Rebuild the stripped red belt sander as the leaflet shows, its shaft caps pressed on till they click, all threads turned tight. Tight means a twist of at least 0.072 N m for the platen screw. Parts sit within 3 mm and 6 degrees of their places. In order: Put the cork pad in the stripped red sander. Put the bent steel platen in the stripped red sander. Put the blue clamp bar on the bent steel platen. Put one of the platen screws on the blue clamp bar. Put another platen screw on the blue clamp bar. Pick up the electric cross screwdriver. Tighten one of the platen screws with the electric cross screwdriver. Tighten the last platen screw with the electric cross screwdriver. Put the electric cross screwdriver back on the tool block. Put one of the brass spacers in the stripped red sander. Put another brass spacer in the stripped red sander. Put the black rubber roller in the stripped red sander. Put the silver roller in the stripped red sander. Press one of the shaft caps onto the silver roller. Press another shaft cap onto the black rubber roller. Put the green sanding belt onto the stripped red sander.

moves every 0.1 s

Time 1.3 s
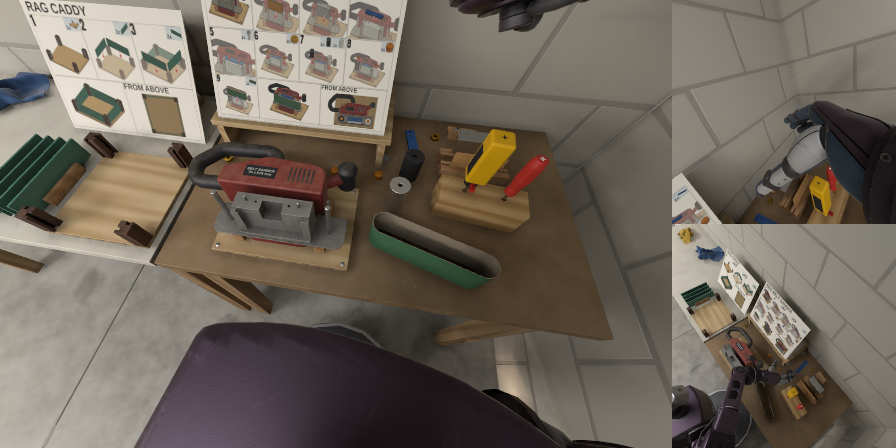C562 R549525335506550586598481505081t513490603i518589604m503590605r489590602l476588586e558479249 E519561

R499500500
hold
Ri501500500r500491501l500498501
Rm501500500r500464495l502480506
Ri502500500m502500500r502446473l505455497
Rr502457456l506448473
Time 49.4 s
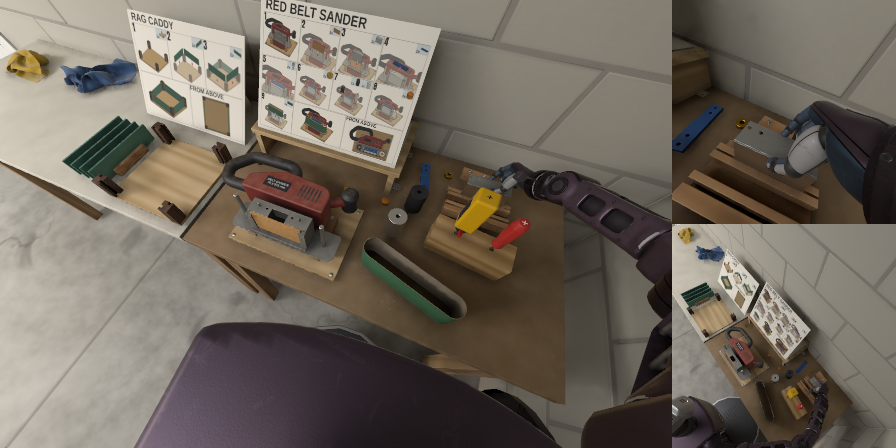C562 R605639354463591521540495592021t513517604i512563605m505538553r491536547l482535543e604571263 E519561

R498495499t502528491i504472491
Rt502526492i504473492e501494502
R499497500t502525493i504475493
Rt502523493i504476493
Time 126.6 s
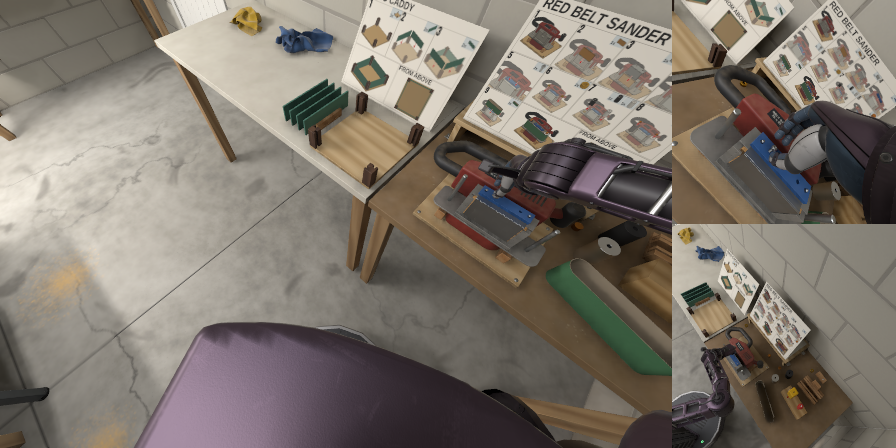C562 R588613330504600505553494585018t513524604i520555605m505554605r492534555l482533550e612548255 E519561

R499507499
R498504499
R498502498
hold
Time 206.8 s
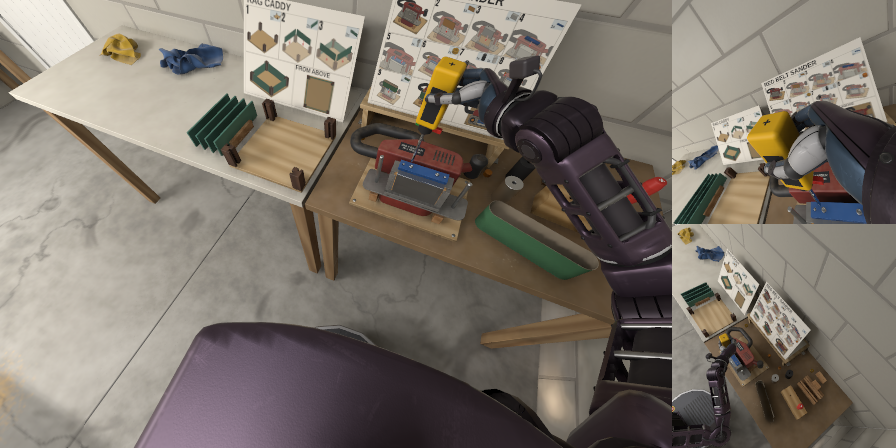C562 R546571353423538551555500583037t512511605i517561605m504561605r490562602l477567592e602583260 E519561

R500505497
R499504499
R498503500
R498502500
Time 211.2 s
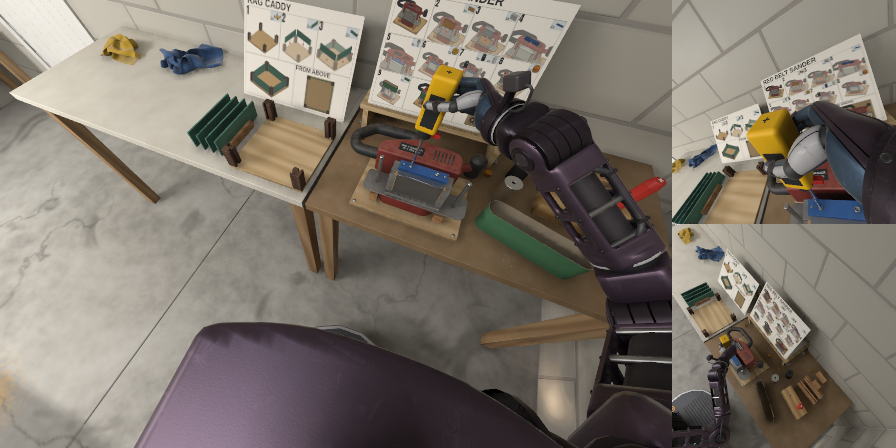C562 R546574353423538551555499584036t514512605i518561605m503561605r489562602l477567592e601585259 E519561

Rt501534490
Rt501532491i499483496m500488496
Rt500527493i499486496m500489496
R499504501t500523495i499488497m500490496r501497499
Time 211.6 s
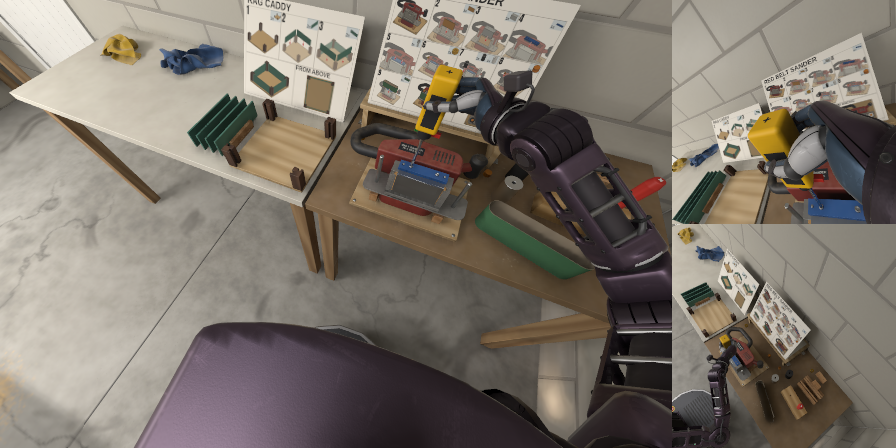C562 R546574353422538550554499584037t512512604i518561606m503562606r489563602l477567592e602585259 E519561

Rt500519497i500490498m500491497
Rt501518497r500498499l500501500
Rt502523496i499489498m500490497r500497499
Rt503528494i499486497m500488496
Rt504534491i499483495m500486495r500495499
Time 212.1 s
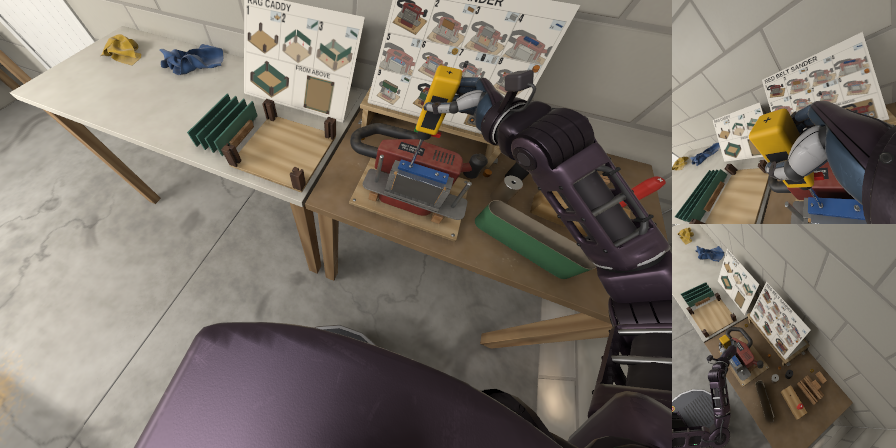C562 R546574353422538549553500585037t511512604i519561606m503562606r490564602l477567592e602584259 E519561

Ri499482495
Rt504533492i498483495
Rt504532492
Rt504530493i499484496m500487495
Rt504528494i499485496m500488495r500496499
Rt504526494i499486496
Rt504524495i499487496
Rm500489496
Rt504526495
R499503501t504529493i499485496m500487495
R499502501t504531492i499483495
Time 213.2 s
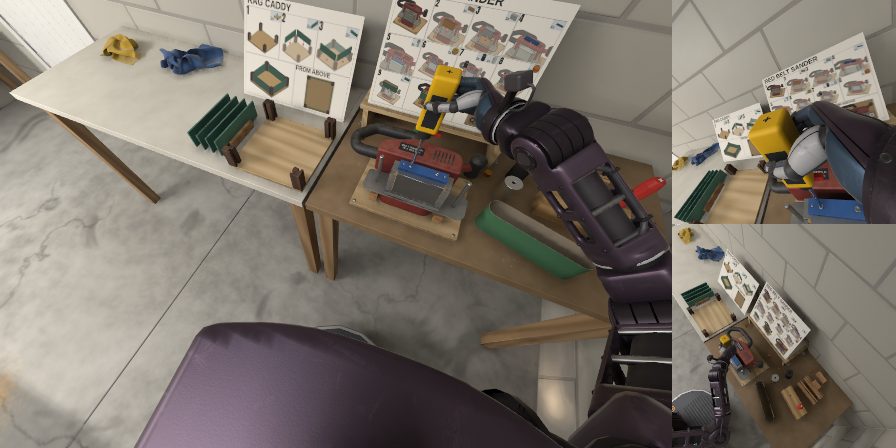C562 R546574353422538549553500585037t512512604i518561606m504562606r490564602l477567592e602584259 E519561

R499501501
R499500501
R499499501
R499498501
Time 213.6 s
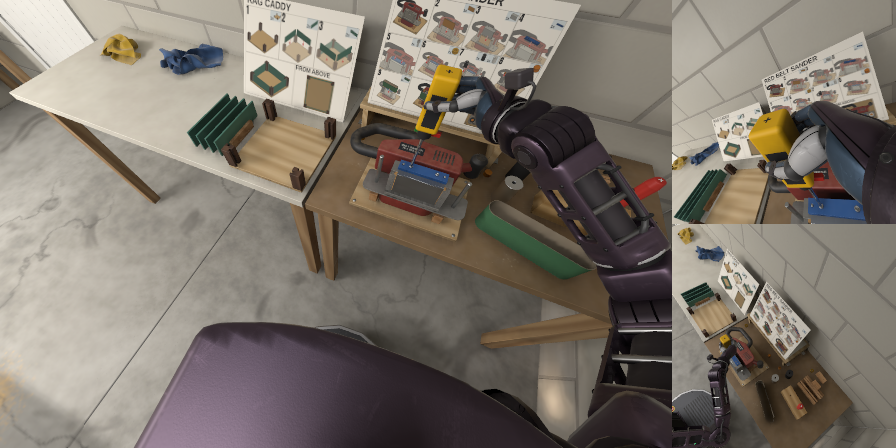C562 R546574353422538549553500585037t512512604i518561606m503562606r489564602l477567592e602584259 E519561

R499496501t505529493i499484496
R499494500t506528494i499485496
R500489500t506527494i499486496m501488495
R500485500t507525495i499487497
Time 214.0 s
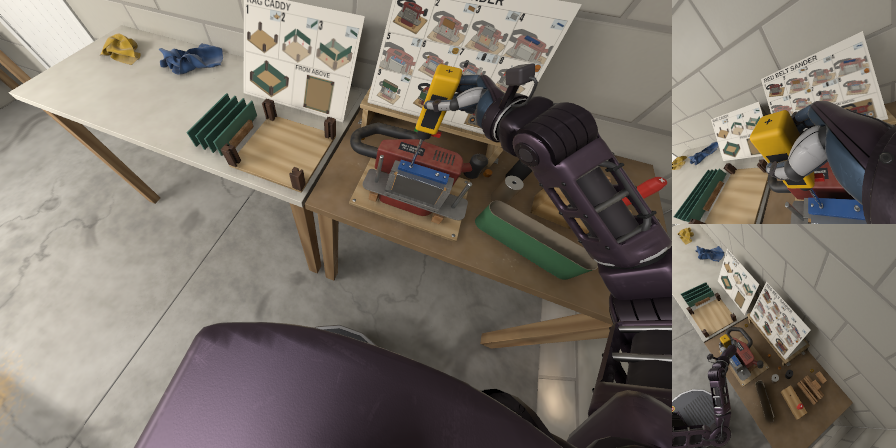C562 R546573353422539549554501584037t510512604i517561606m503562606r489564602l477567592e601583259 E519561

R499485499t508524495i500488497
Rt506524496m500491498r501497500
Rt507523496
hold
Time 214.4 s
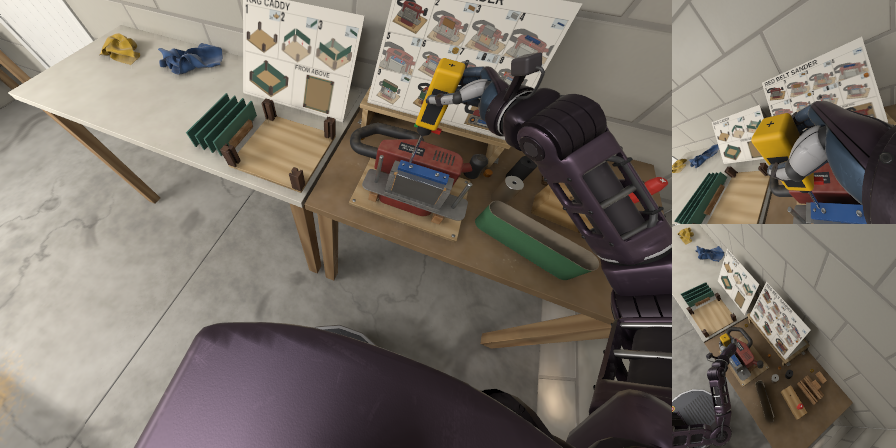C562 R546569353422538550554500584037t509511604i517561606m503561606r490563602l477567592e601582260 E519561

Rt503521496i500489497m501492497
Rt501520497m501493498
Ri500490498
Rt502524495i500488498m500492498
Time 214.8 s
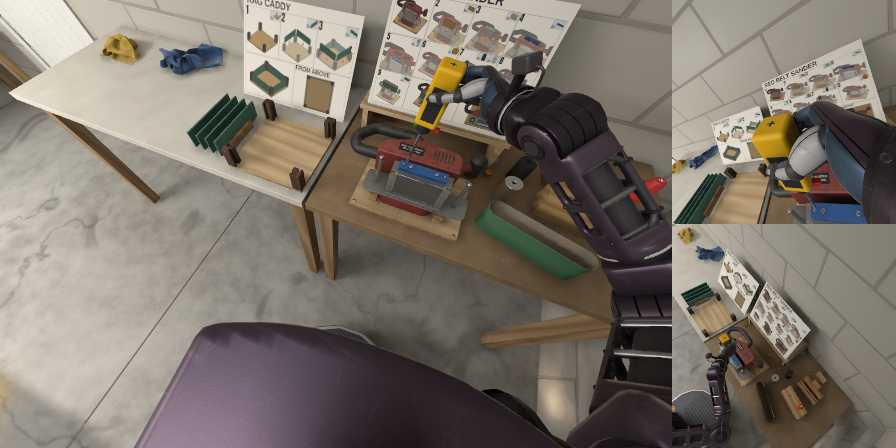C562 R546570353423539551555500584038t509511604i518560605m504561606r490562602l477567592e601582260 E519561

Rt503528493i500487497m500491497r500497499
R500498499500501500500
R511493498500505500500t503526494
R525487496500510499500t503525495i499488497m500491497r500498500e510490491
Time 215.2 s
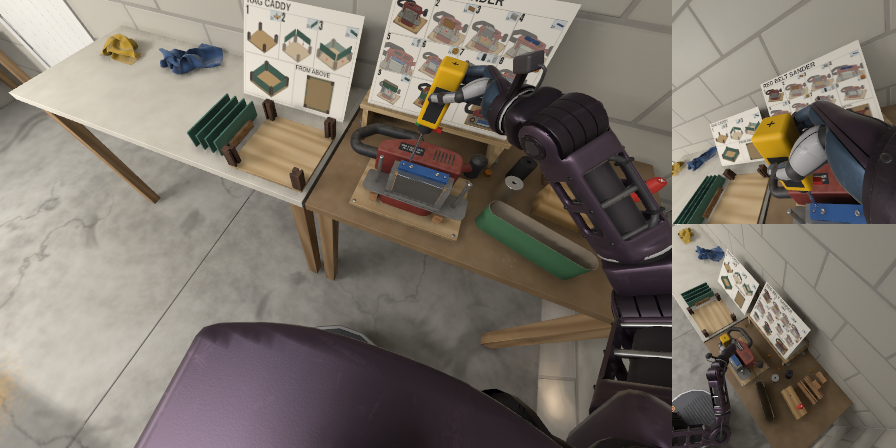C562 R548569353424538553557500582037t508511604i518560605m504561606r490563602l477567592e602582260 E519561

R538483494500514499500t503523496m500492498
R544483494500517499500t503521496i500490498m500493498
R547486494499518499500t502519497i500491498
R548490494499519499500t502518497
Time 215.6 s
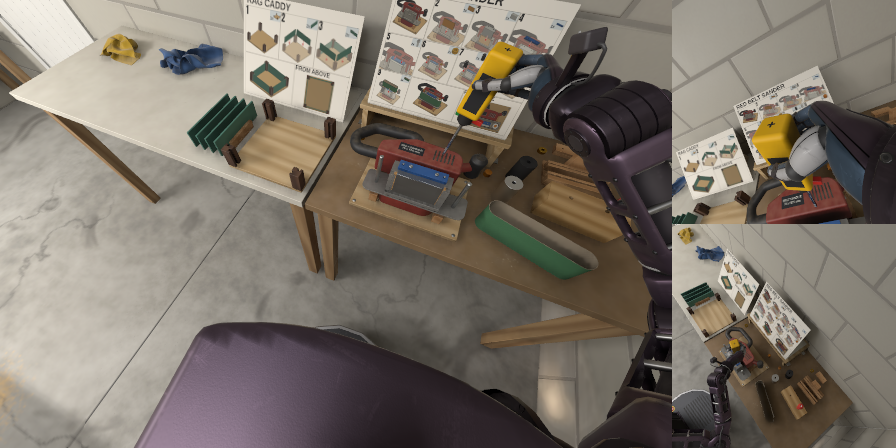C562 R566563351439540568574500567037t507511604i517560605m503561606r490563602l477567592e606578255 E519561

R548495494499519499500
R548500495499520498500t503522496i500490498e508494486
R548504495499519498500t504525495i500489497m500492497
R548508495499519499500t504526494i500488497m500491497r500497499
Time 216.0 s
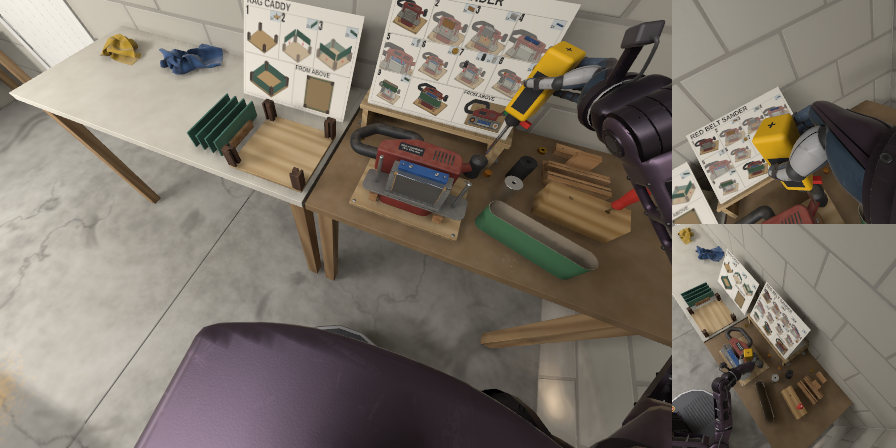C562 R588563350460542582590499544037t507511604i517560605m503561606r490563602l477567592e610576249 E519561

R547513495499519499500
R547517495499519499500t504528494i500487497
R547519495499519499500
R548519495499520499500t504527494e500505495
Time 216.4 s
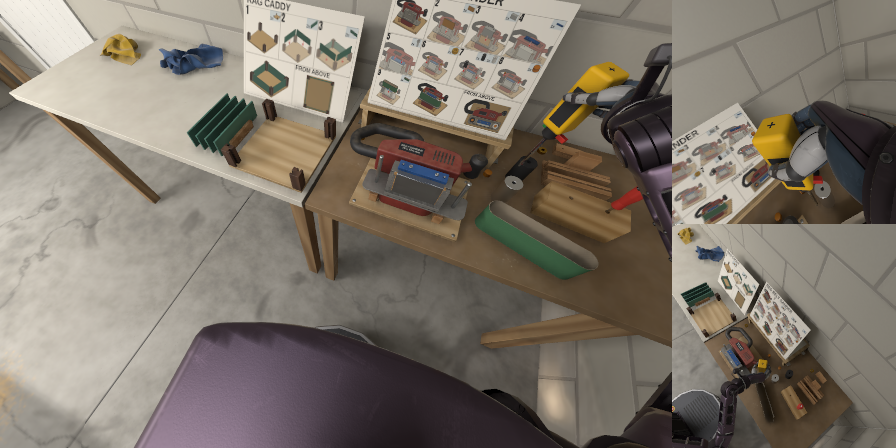C562 R609570348484543589598499519037t506511604i518560605m503561606r490563602l477567592e610579245 E519561

R547519496499520499500t504525495i500488497r500498500e499504498
R547519496499519499500t504523496i500490498m501492498
R547520496499519500500t504522496
R547519496499519500500t504521496
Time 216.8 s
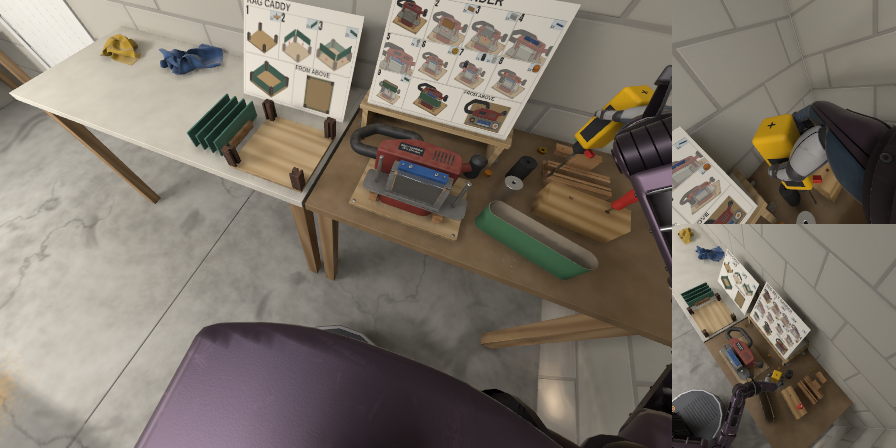C562 R630578347508544589600498492037t506511604i518560605m504561606r490563602l477567592e609581246 E519561

R547519496499519499500t504520497i499491498m500493498
R546518496499519499500t504521497e494502515
R545518497499519500500t504523496i499489498m500492498e493499519
R541517497499517500500t504525495i500488497r500497499
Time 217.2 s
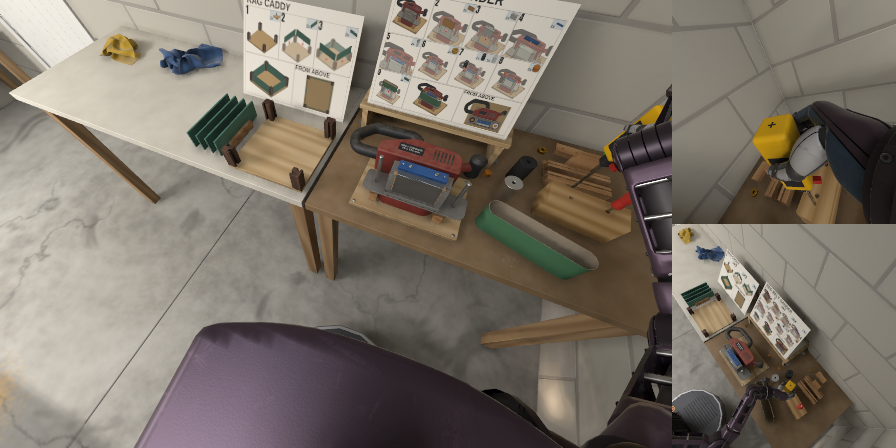C562 R651586345532546583594498465037t507511604i517561605m504561606r490563602l477567592e606582252 E519561

R528515498499512500500m500491497
R514512499499507500500
R504509499t504524495i500489497
R499505499
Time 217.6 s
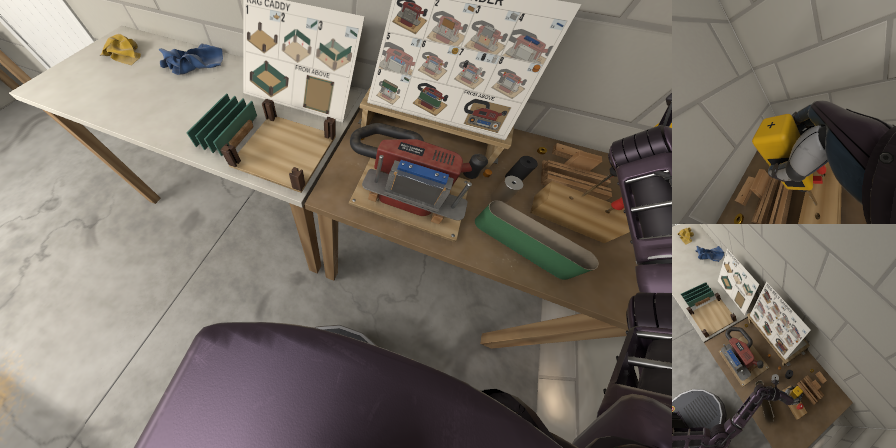C562 R661593344541547578589497454037t507511604i517560605m503561606r490563602l477567592e603582256 E519561

R498502499
R498501499t504526494i500488497
Rt504528494i500487497
hold
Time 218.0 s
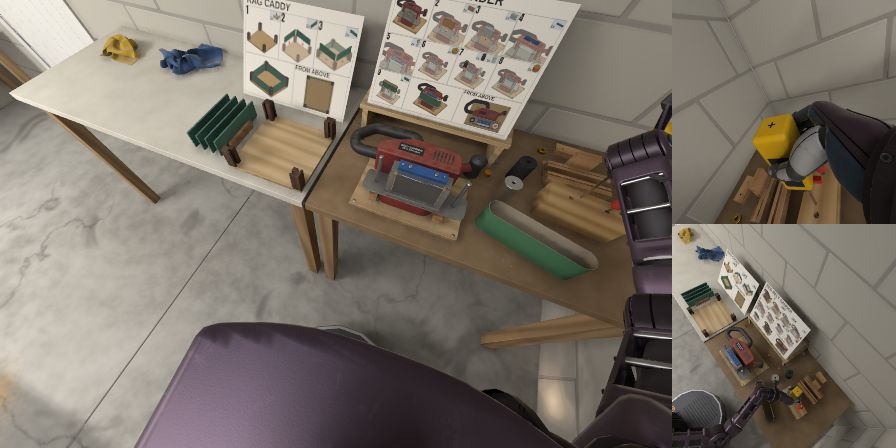C562 R660594344541547578589497455037t507511604i518560605m503561606r490563602l477567592e603583256 E519561

Rt504527494
Rt504525495i499488498
hold
Rt504523496i500490498m500492498r500498500
